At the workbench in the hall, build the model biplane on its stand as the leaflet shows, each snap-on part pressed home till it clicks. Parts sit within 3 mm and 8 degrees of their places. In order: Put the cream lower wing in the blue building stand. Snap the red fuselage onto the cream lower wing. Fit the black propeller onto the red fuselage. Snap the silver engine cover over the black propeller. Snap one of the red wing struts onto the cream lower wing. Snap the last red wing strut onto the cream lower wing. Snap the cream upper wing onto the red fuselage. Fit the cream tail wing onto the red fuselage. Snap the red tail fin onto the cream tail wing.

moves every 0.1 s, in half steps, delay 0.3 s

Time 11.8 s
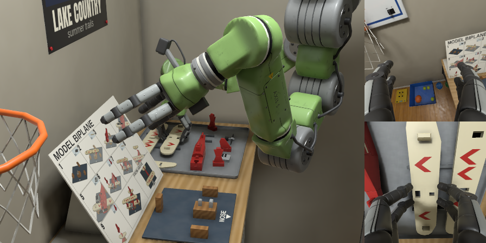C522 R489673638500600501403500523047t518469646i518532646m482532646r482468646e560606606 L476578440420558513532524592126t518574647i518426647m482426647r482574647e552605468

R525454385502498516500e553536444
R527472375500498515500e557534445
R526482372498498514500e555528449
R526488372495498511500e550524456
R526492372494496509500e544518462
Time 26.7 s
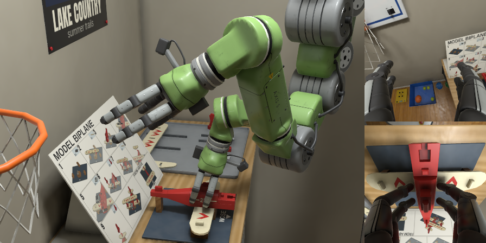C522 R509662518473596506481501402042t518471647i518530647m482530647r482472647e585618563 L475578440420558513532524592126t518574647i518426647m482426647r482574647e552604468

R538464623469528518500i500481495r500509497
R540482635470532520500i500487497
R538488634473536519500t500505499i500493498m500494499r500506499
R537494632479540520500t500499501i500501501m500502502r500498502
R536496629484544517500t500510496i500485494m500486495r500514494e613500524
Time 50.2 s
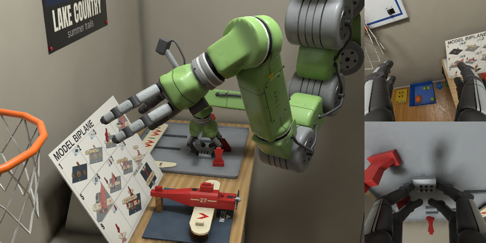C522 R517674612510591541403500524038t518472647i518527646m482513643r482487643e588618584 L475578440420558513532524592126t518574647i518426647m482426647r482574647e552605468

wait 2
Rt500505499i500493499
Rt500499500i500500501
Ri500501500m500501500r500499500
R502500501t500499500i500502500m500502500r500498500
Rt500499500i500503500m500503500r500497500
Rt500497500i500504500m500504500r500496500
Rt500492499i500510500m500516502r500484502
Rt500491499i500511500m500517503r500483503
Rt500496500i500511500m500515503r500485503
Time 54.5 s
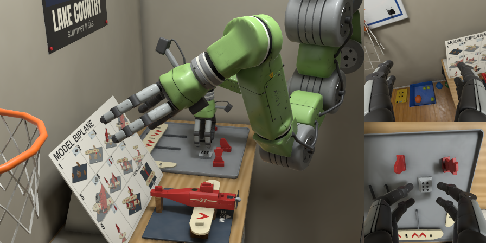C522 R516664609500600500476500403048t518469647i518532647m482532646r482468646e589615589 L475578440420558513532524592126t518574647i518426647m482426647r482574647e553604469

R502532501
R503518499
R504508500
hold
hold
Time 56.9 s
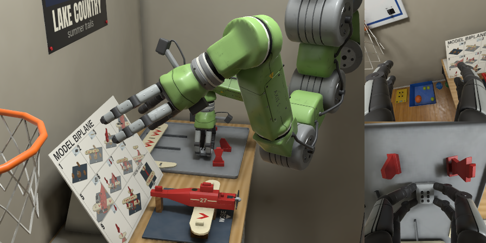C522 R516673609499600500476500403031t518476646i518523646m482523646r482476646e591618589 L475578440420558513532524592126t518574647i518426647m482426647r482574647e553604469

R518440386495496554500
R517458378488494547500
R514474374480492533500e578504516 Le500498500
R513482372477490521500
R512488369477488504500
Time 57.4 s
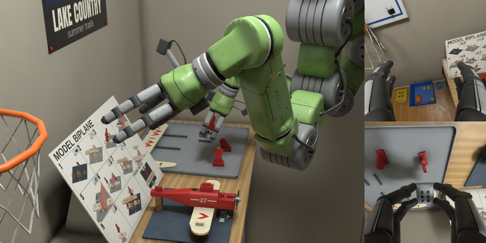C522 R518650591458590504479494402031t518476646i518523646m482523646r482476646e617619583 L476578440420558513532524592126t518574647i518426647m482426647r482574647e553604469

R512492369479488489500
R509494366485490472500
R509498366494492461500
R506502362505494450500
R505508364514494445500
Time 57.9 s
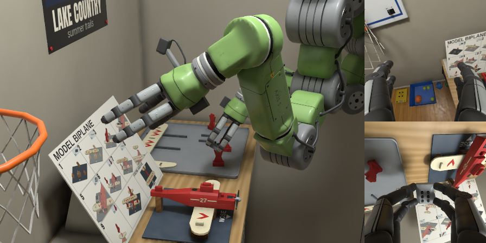C522 R521645558447584486488476404031t518476646i518523646m482523646r482476646e624619587 L476578440420558513532524592126t518574647i518426647m482426647r482574647e553604469

R506516373522496446500
R506528388523498453500e391450402 Le500498500
R507540429517498468500
R506544470509498484500
R506532496
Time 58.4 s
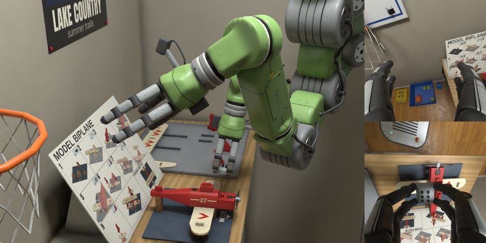C522 R524648524485599491484489402031t518477646i518523646m482523646r482476646e593611571 L475578440420558513532524592126t518574647i518426647m482426647r482574647e553604469

hold
hold
hold
R500504500498504499500
R499508502499506497500
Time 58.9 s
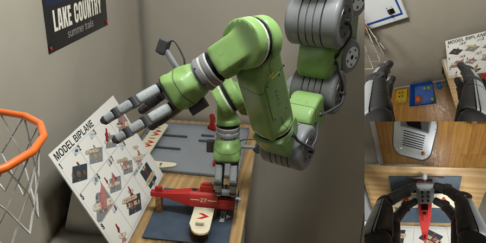C522 R525656515500600501484501401031t518477646i518523646m482523646r482476646e584609562 L475578440420558513532524592126t518574647i518426647m482426647r482574647e553604469

R498510504499504497500
R501510503
R503508503
R504508502
hold
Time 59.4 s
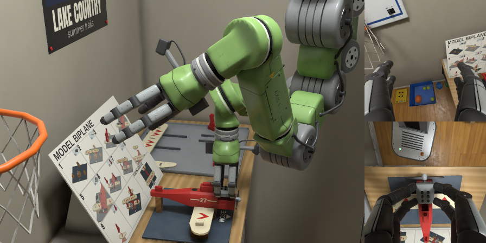C522 R525657515501600500481500402031t518477646i518523646m482523646r482476646e584609563 L475578440420558513532524592126t518574647i518426647m482426647r482574647e553604469

hold
hold
hold
hold
hold
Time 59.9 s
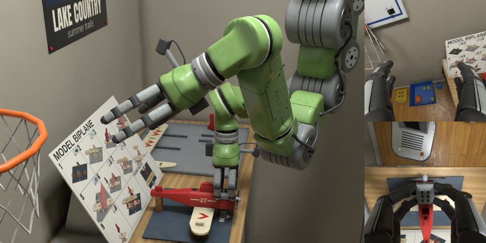C522 R525659515502600499481500402031t518477646i518523646m482523646r482477646e584609563 L475578440420558513532524592126t518574647i518426647m482426647r482574647e553604469

R502504501
R502510501
R502514501
R502518501
R502520501
R501522503
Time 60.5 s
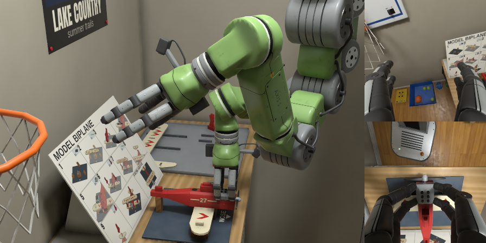C522 R525660515501600499481499402031t519476646i518523646m482523646r482476646e584610563 L476578440420558513532524592126t518574647i518426647m482426647r482574647e553604469

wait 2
R502510501t500525490i500464483m500464483r500536483
R501500503t500509497i500487496m500487496r500514496
R501498503t500499500i500500501m500500501r500500501
Rt500499500i500501500m500501500r500499500
Rt500499500i500501500m500501500r500499500
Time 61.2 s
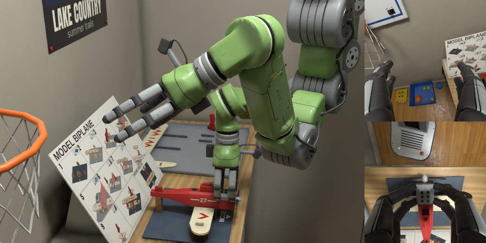C522 R525660515500600499481499402031t519476645i518523646m482523646r482476646e584610563 L476578440420558513532524592126t518574647i518426647m482426647r482574647e553604469

Rt500499499i500502499m500502499r500499499
Rt500496500i500505500m500505500r500496500
Rt500495500i500506500m500506500r500495500
Rt500496501
hold
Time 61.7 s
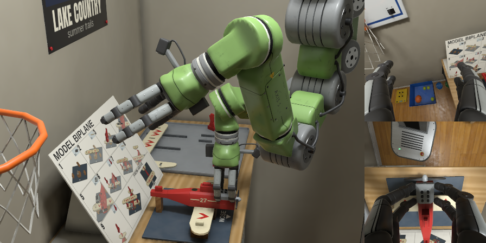C522 R525660515501600499481500402037t519473646i518526646m482526646r482473646e584610563 L476578440420558513532524592126t518574647i518426647m482426647r482574647e553604469

R502486505t500505501i500494501m500494501r500506501
R504464512498502504500t500511501i500489501m500489501r500511501
R505456541493504512500t500512500i500489500m500489500r500511500
R505464584488508523500t500503499i500498499m500498499r500502499
R508478620485512533500t500510496i500485495m500485495r500515495
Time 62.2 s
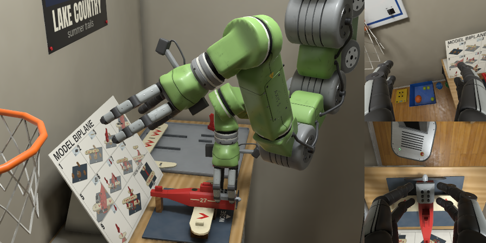C522 R525659515501600499481500402045t519469646i518531646m482531646r482469646e584609563 L475578440420558513532524592126t518574647i518426647m482426647r482574647e553604469

R509486633484514539500t500502500i500498500m500498500r500502500
R509492637489516543500t500503501i500497501m500497501r500503501
R509496637493518543500t500499501i500499501m500499501r500501501
R507496637498520538500t500514494i500478491m500479491r500522491
R505498636502522533500t500501500i500499500m500499500r500501500
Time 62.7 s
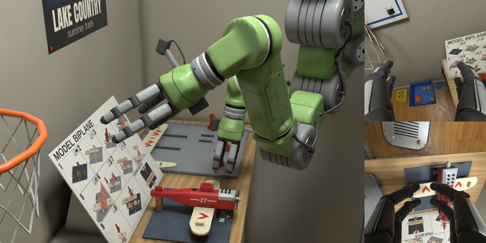C522 R525651536480597489475484404016t519484645i518516644m482515644r482485644e602615579 L476578440420558513532524592126t518574647i518426647m482426647r482574647e553604469

R505500636508524529500t500507498i500491497m500491497r500509497
R506500634510526523500t500493504i500511505m500510505r500490505
R503500635513526516500m500507503r500493503
R503500635514528508500
R503500635515528500500
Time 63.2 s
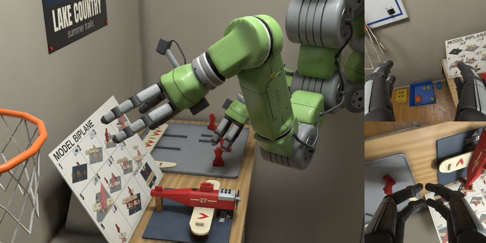C522 R525650571450586493466472410005t519488644i518509644m482510644r482491644e630617586 L476578440420558513532524592126t518574647i518426647m482426647r482574647e553604469

R502500634515528491500r500498500
R499500636512528486500
R498500637509526482500
R500502638506524479500
R500502638503524476500
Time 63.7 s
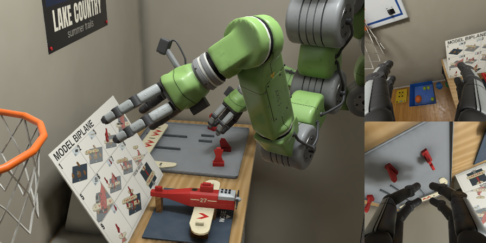C522 R526650605446583513448479417016t519484647i518516647m482516647r482484647e631618578 L476578440420558513532524592126t518574647i518426647m482426647r482574647e553604469

R500502638500524474500
R500502638495520474500
R502504634492518477500
R502508628490516481500
R500514606491512485500
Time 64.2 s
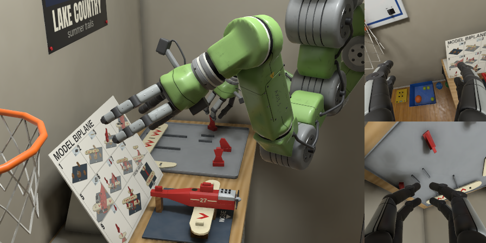C522 R525650640467591525429494430017t519484647i518516647m482517647r482483647e608618585 L476578440420558513532524592126t518574647i518426647m482426647r482574647e553604469

R499524571493506491500
R499524539498504495500
hold
R501502503
hold
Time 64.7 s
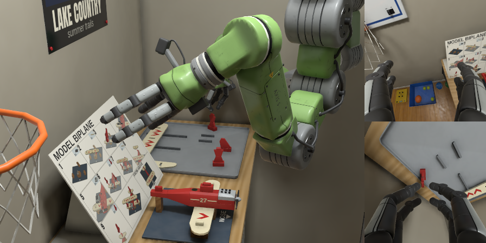C522 R525654668483597520421499438017t519484647i518516647m482517647r482483647e589613603 L475578441420558513532524592126t518574647i518426647m482426647r482574647e553604469

hold
hold
R498516504
R498532506500498500500
R497546507
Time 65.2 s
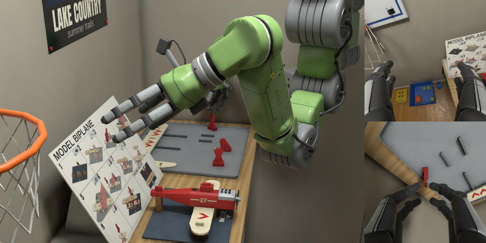C522 R525656670484597520421500439017t519484647i518516647m482517647r482483647e588613605 L476578440420558513532524592126t518574647i518426647m482426647r482574647e553604469

R495546507
R498540506
R498528504
R499514502
hold
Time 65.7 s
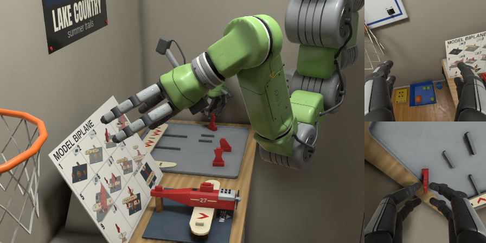C522 R524663671485597520421500438017t519484647i518516647m482517647r482483647e588614605 L476578440420558513532524592126t518574647i518426647m482426647r482574647e553604469

hold
hold
Rt500506500i500495500m500495500r500505500
hold
Rt500506500i500494500m500495500r500505500
Rt500506500i500494500m500495500r500505500
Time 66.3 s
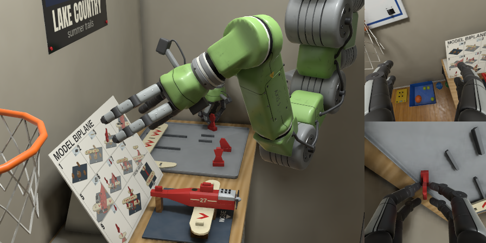C522 R523668671484597520421500438017t519484647i518516647m482517647r482483647e588615605 L476578440420558513532524592126t518574647i518426647m482426647r482574647e553604469

Rt500506500i500494500m500495500r500505500
Rt500501500i500499500m500495500r500505500
Rt500500499i500499499m500494500r500505500
Rt500509496i500488495m500491496r500509496
R502500501t500523489i500470484m500475485r500525485
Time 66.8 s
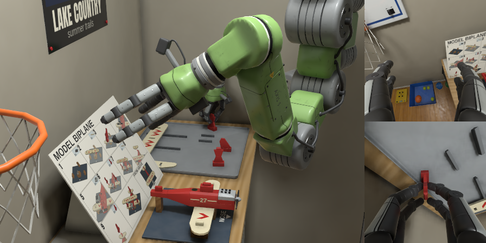C522 R523668671484597520421500438004t519491648i518511648m482510647r482490647e588615605 L476578440420558513532524592126t518574647i518426647m482426647r482574647e553604469

Rt500533480i500457469m500462470r500538470
Rt500534476i500454463m500460466r500541466
Rt500533477i500453463r500540467
Rm500461468
Rt500532478r500539468
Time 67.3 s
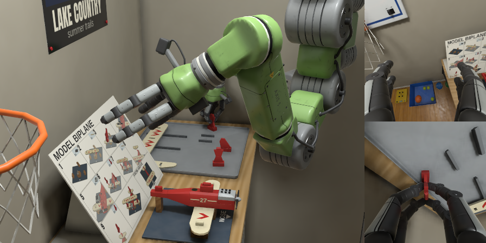C522 R523668672484597520421500438000t519494647i518510647m482505645r482495645e588615605 L475578440420558513532524592126t518574647i518426647m482426647r482574647e553604469

hold
R502486501
R503464499501498503500
R501436487504496506500
R502414464510492513500
R499412433514488519500
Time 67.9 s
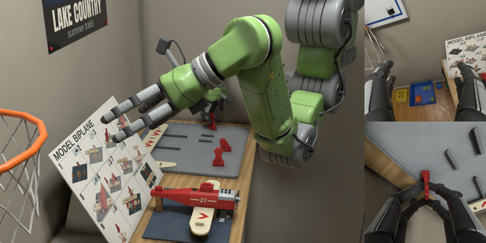C522 R523666672484597520421500438000t519494646i518510647m482504645r482495645e588615605 L476578440420558513532524592126t518574647i518426647m482426647r482574647e553604469

R496430399516484524500
R493452379515480526500
R492470370512478524500
R491482367508476523500
R490490366502474520500
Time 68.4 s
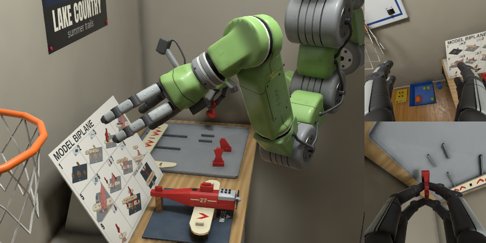C522 R522649659470591527427497432000t519494646i518510647m482504645r482495645e597616595 L476578440420558513532524592126t518574647i518426647m482426647r482574647e553604469

R490494366499472519500
R491496367495472513500
R492496365493472508500e546500497
R490498364488472502500
R488500365489472495500
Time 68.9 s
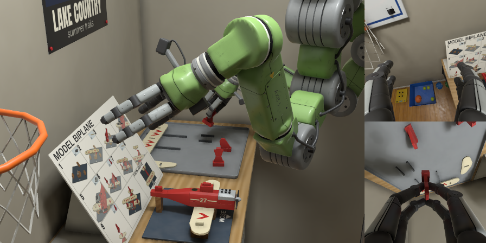C522 R519643622447581524445489417000t519494646i518510647m482504645r482495645e618618580 L476578440420558513532524592126t518574647i518426647m482426647r482574647e553604469

R485500367489472489500
R486502365490472481500
R488504365493474475500
R486504365498478473500
R486508365502480473500
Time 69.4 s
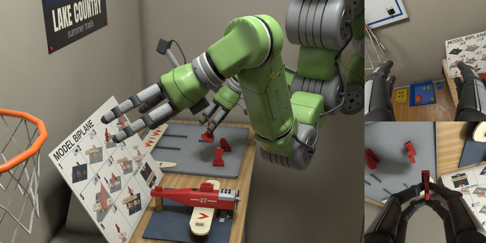C522 R516643587446584505465484408000t519494646i518510647m482504645r482495645e623617583 L476578440420558513532524592126t518574647i518426647m482426647r482574647e552604469

R487514367507482473500
R488524374509486473500
R492536404508490480500
R496548446505494489500
R500542483502498496500
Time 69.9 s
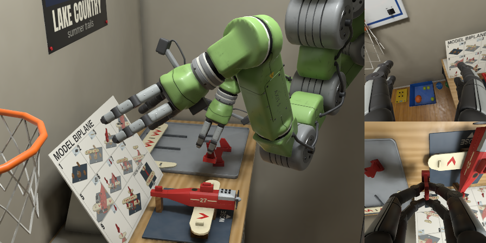C522 R513646553467594500479493403000t519494646i518510647m482504645r482495645e604614581 L476578440420558513532524592126t518574647i518426647m482426647r482574647e552604469

R503522499
hold
hold
hold
R502504501498496499500
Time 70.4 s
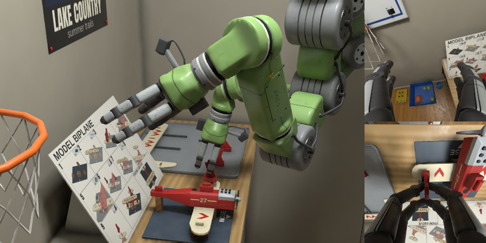C522 R512655543474597503481498402000t519494646i518510647m482504645r482495645e595613576 L475578440420558513532524592126t518574647i518426647m482426647r482574647e553604469

R502508501497492497500
R503510503
R503510503498498499500
R504508502
R502506501
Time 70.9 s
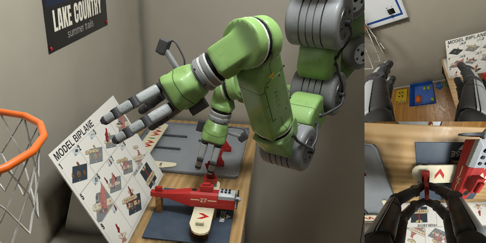C522 R512656543475597501485497401000t519494646i518510647m482504645r482495645e595614576 L475578440420558513532524592126t518574647i518426647m482426647r482574647e552604469

hold
hold
Rt499531479i501453462
hold
R504500502e502488501
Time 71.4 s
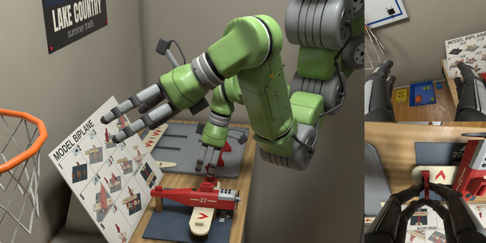C522 R512658543475597500485497401000t519494646i518510647m482504645r482495645e596614576 L476578440420558513532524592126t518574647i518426647m482426647r482574647e552604469

R504506502e502490501
R502514501e502496501
R502516501e500506500
R504516502e502506501
R504518502
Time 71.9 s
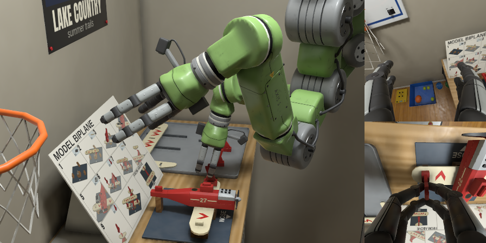C522 R512659543475597500485497401000t518494646i518510647m482504645r482495645e596613576 L476578440420558513532524592126t518574647i518426647m482426647r482574647e553603469

R504520502
Ri500454464
Rt500532477i500454465
hold
hold
R504508502t500518491i500473486m500477487r500523487
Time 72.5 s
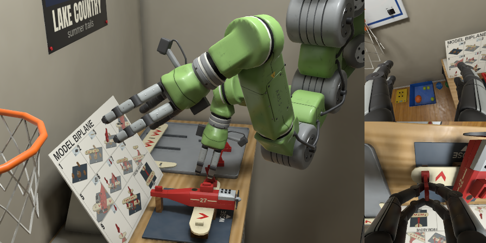C522 R512659543475597500485496401000t518494646i518510646m482504645r482495645e596613576 L476578440420558513532524592126t518574647i518426647m482426647r482574647e553604469

R504498502t500500501i500499500m500499500r500501500
Rt500499500i500501500m500501500r500499500
R502500501t500499500i500501500m500501500r500499500
Rt500499499i500501499m500501499r500499499
Rt500498499i500502499m500502499r500498499
Rt500492499i500506499m500507500r500493500
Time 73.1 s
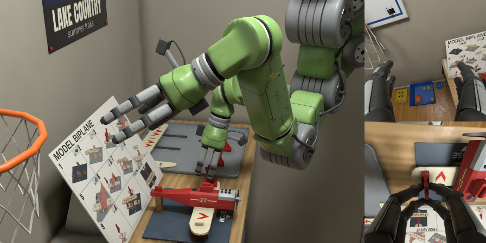C522 R512659543476597500485496401003t518492647i518512647m482506646r482493646e596613576 L475579440420558513532524592126t518574647i518426647m482426647r482574647e553604469

Rt500492500i500506500m500508501r500493501
Ri500503500r500494501
R504494502m500505501r500496501
R508474501
R512448503499500502500
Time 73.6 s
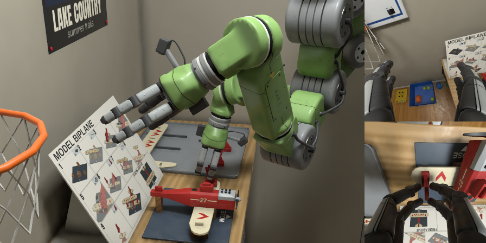C522 R512659543475597500485496401017t518484646i518517646m482513646r482487646e596613576 L476578440420558513532524592126t518574647i518426647m482426647r482574647e553604469

R518424518494498509500r500499500
R525418540490496515500
R525434577489494521500
R521460608493494523500
R519484624503494514500
